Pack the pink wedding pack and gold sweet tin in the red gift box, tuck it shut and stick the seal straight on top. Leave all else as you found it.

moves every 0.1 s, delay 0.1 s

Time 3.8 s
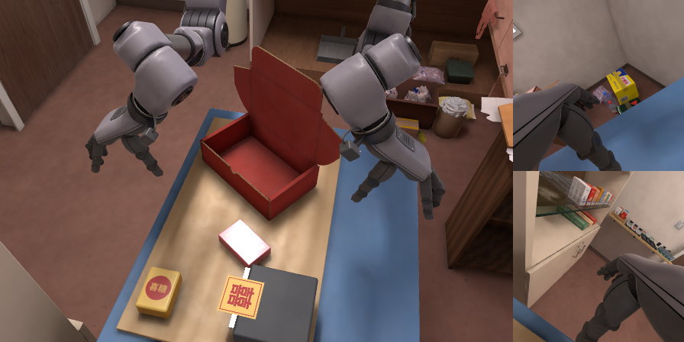C549 R441644379499600497401500516096t515488623i526605624m505606625r484606622l460602603e472621456 L558639355498600490402500522096t515512623i526395624m505394625r484394622l460398603e563623436

hold
Lm500502500
Lm500519499r501511501l500502501
Lm500544485r504542494l505524507
Lm500554462r505562467l511553495
Li500501500m500539457r503549448l512559467
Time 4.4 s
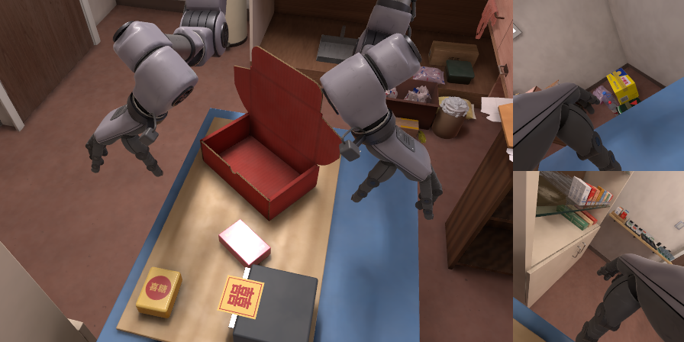C549 R441644379499600497401500516096t515488623i526605624m505606625r484606622l460602603e472621456 L558639355498600490402500522085t515512623i526395624m505430616r487425619l464415609e563623436

Lm500516470r501520459l507536454
Lm500504488r500503481l501509467
Li500499500m500501494r500501493l499498486
Lm500500496r500500495l500499494
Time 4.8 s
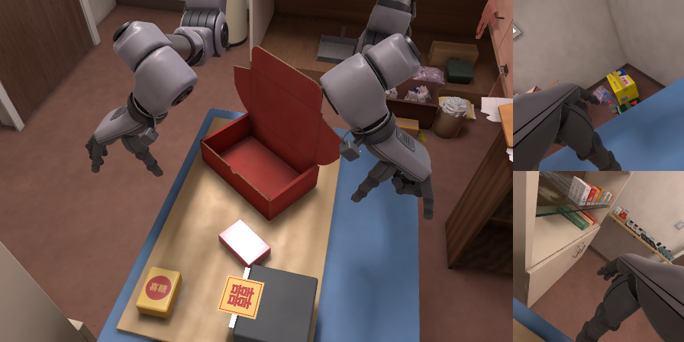C549 R441644379499600497401500516096t515488623i526605624m505606625r484606622l460602603e472621456 L558639355498600490402500522071t515512623i526396624m505457578r489460571l473463564e563623436

Rm500498500
Rm500481499r501490501l500498501
Rm500456485r504458494l505476507
Rm500446462r505437467l511447495
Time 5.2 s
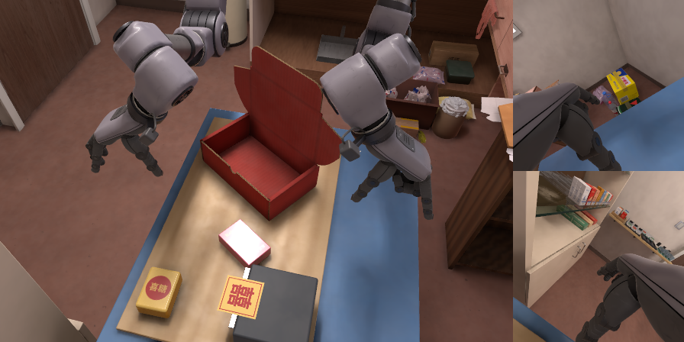C549 R441644379499600497401500516096t515488623i526605624m505593625r485598623l461600604e472621456 L558639355498600490402500522072t515512623i526395625m505456575r489460567l473462560e563623436

Ri500499500m500461457r503451447l512441467
Rm500484470r501480455l507464454
Rm500496488l501491467
Ri500501500m500499494r500500493l499502486
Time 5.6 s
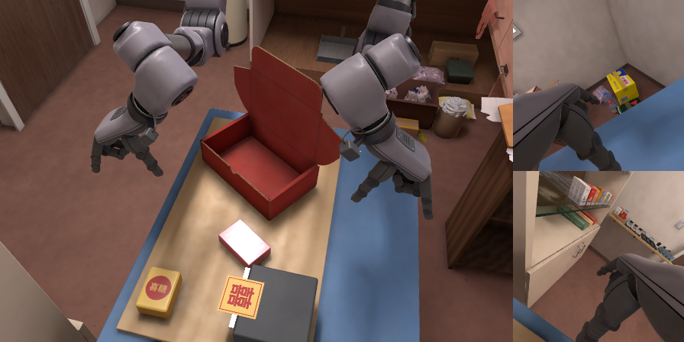C549 R441644379499600497401500516071t515488623i526604625m505544581r489540573l474536576e472621456 L558639355498600490402500522072t515512623i526395625m505456575r489460567l473463560e563623436

Rm500500496r500500498l500501494
R500497500 L500497500
R500491500e500491500 L500491500e500491500
R500483500e500482500 L500483500e500482500
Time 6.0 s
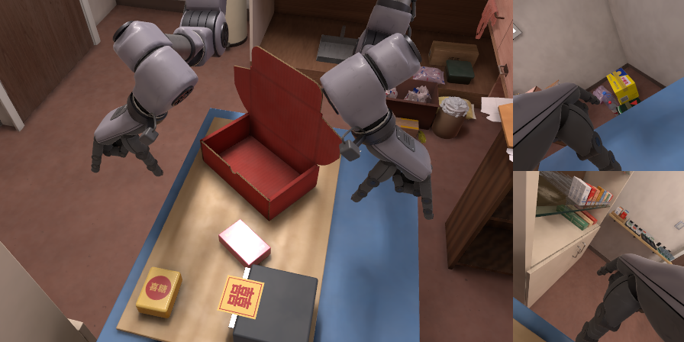C549 R441643379499600497401500516072t515488623i526605625m505544575r489540566l473538560e472620456 L558638355498600491402500522072t515512623i526395625m505456575r489460567l473463560e563622436

R500477499e500477500 L500477499e500477500
R500474500e500477499 L500474500e499477499
R500475500e500478499 L500475500e499478499
R500478500e500479499 L500478500e500479500
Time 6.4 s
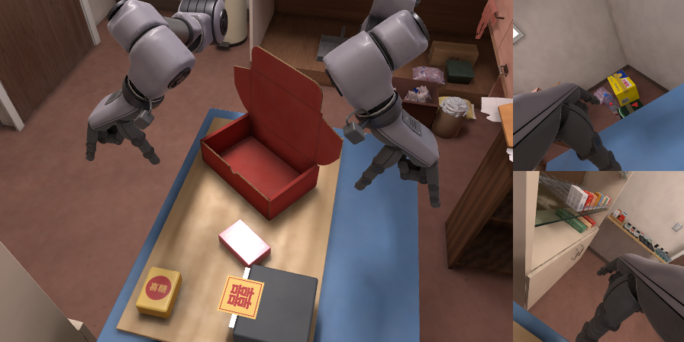C549 R441634379499600497401500516072t515488623i526605625m505544575r489540566l473537560e472613455 L558629355498600490402500522072t515512623i526395625m505456575r489460567l473463560e563614436

R500481500e500480500 L500481500e500480500
R500483500e500480501 L500483500e500481501
R500489500e500484502 L500489500e501484502
hold
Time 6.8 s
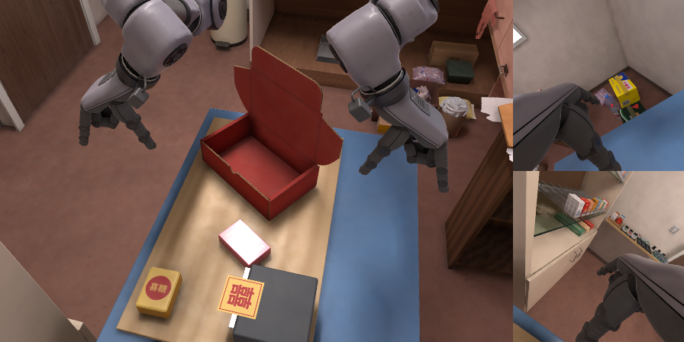C549 R441626379499600497401500516072t515488623i526605625m505544575r489540566l473537560e472604455 L558620355498600490402500522072t515512623i526395625m505456575r489460567l473463560e563605436

hold
hold
hold
hold
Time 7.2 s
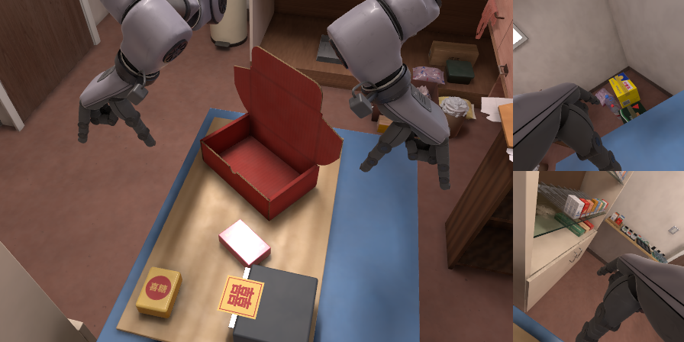C549 R441625379499600497401500516072t515488623i526605625m505544575r489540566l473537560e472602456 L558619355498600490402500522072t515512623i526395625m505456575r489460567l473463560e563603436

R497502501499500502500t500503501i500497501 L504500499498499498500t500497501i500503501
R492506502497500505500t500506501i499493501 L509502497496499496500t500494501i499507501
R486512504494500509500t500509501i499491501 L517504494492498494500t500491501i499509501
R480516506491500513500t500510500i499491500 L525505491488497491500i499509500
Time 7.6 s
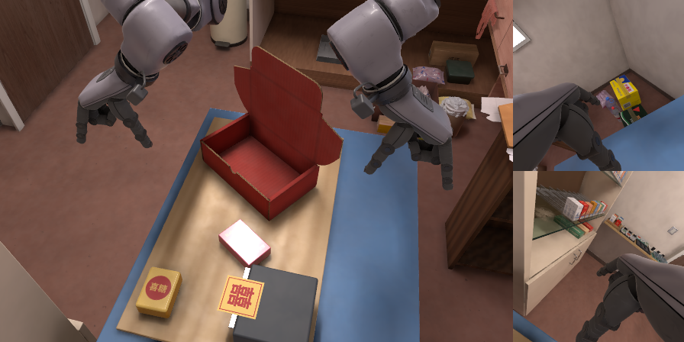C549 R439626379496600495401497516067t515491624i525601626m505544575r489540566l473537560e472603457 L560620354501599488402503521067t515509624i525399626m505456575r489460567l473463560e563604437

R479517507490499515500t500510500i499491500 L528505491487497489500t500495500i500504500
R478516509490498516500t500510500i499490500 L529504492486498488500t500499500i500499500
R479514510489498516500t500511500i499490500 L530502493486498487500t500487501i499511501m500500498r500500498l500500499
R482511512490498516500t500511500i499489500 L528500495487499487500t500498500i500501500m500500499r500500499l500500499
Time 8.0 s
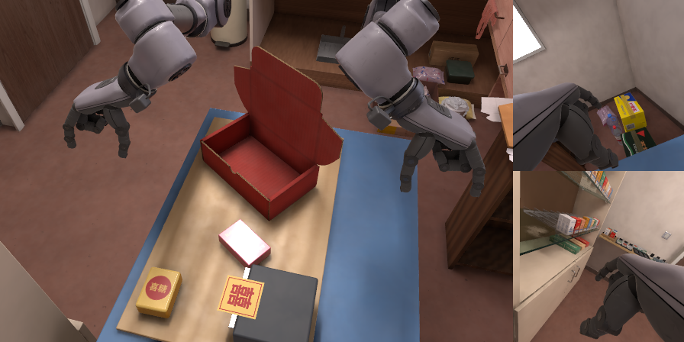C549 R428633382473594479404476517045t515505624i524587626m505544575r489540566l473537560e474612471 L574622349519593468404524514055t515501624i525406626m505456575r489460566l473463560e568609444

R485509513490497516500t500511500i499489500 L527499495487500487500t500494500i500504500
R487508514490495516500t500510500i499489500 L526498497487501487500t500503499i501496499m500500501r500500501l500500501
R489508515490494516500t500508500i500495500 L525497498487502486500
R492507516491494515500t500507500i500495500 L523496499488502486500t500503500
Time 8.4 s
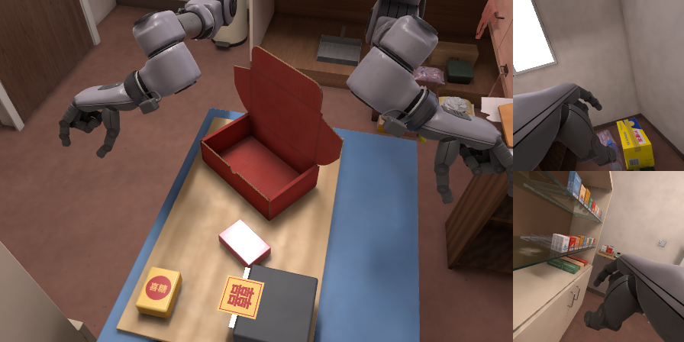C549 R421636386456583465410459516027t515517624i523574626m505544575r489540566l473537560e476617482 L585621347534581453410542508047t515495625i524411626m505456574r489460566l473463559e571613449

R495505518491493515500t500502500i499493499m500500499r500500499 L522496500489503485500
R497505519491492515500t501515496i498478494m500500497r500500497l500500498 L520495501489505485500
R499506521492491514500t500501500i500499500m500499500r500500499l500500499 L517496503490506485500
R501507522493489514500m500500501r500500501l500500501 L515495503491506485500
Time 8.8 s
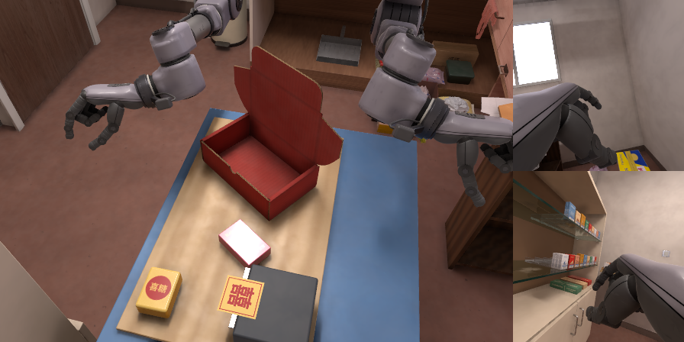C549 R418638393444566449419442514012t516526624i522562624m505544573r489540565l473537559e479621497 L595618346547563438422562504051t515499624i525408626m505456574r489460566l473462560e576617457

R504508524494488514500l500500501 L512496504492507484500
R507509525495487513500 L510497505493508484500
R509511528497486512500 L509498506494508484500
R509512530498485512500i500501500 L507499506496508485500
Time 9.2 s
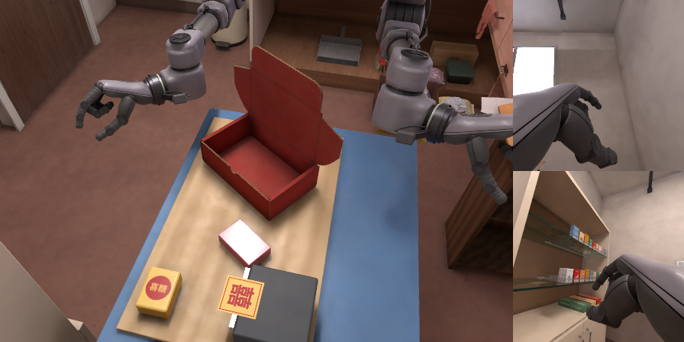C549 R420641403443549434431428506017t515524624i522568626m505544574r489540566l473537560e482622513 L601616347552544427438579503051t515498625i525408626m505456574r489460566l473462560e581619465

R508512531499485511500 L504501506497509485500
R507511532501486511500 L503502506497510484500
R505508531501486512500 L502504508499510484500
R504504527501487513500 L501506508500510485500
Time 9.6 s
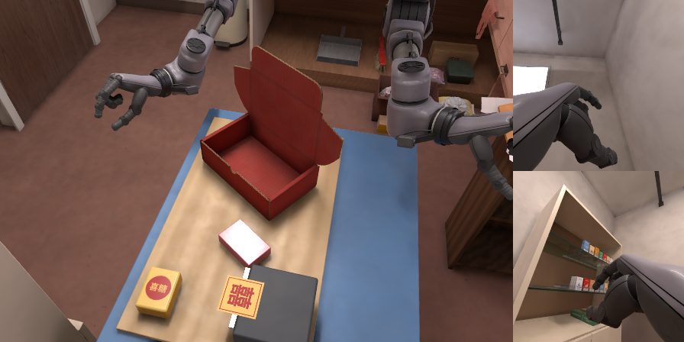C549 R424646417453539421446416491017t515524624i522569626m505544574r489540566l473537560e483619532 L603615350549526417462592507051t515498625i525408626m505456574r489460566l473462560e588621474

R504498522501487514500 L499508508500510485500
R504494518500487515500 L499509509501510484500
R504491515499487514500 L499510510502510484500
R506490512499487514500 L499511510503510485500
